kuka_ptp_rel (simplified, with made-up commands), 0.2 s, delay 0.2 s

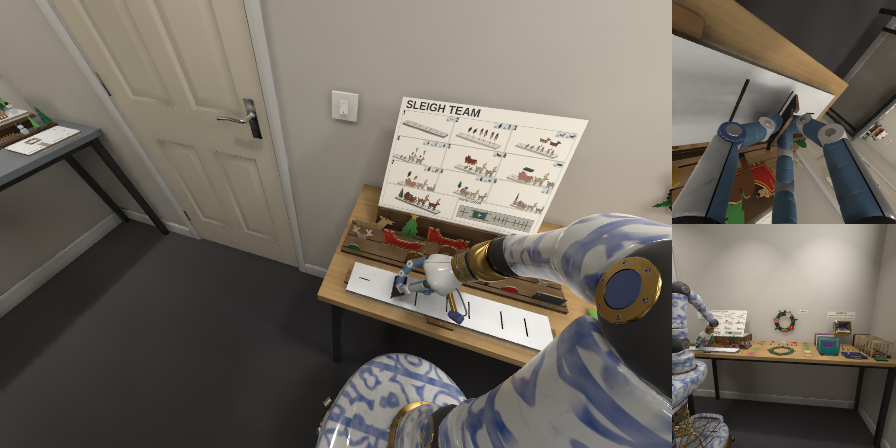R joints 7 4 -4 137 48 57 -132, 353 100 50, 3 62 -78, 4 78 62, 1, tips 0 -10 147, 6 5 146, -6 5 146. Torso joints 402. Base. Head 16 48. Camera 16 173 605, 65 19 -74, 28 -96 0

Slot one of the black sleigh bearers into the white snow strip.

PTP_REL {A1 -0.17, A2 -0.04, A3 0.11, A4 0.20, A5 -0.10, A6 -0.65, A7 0.06}
GRIP(0.0)
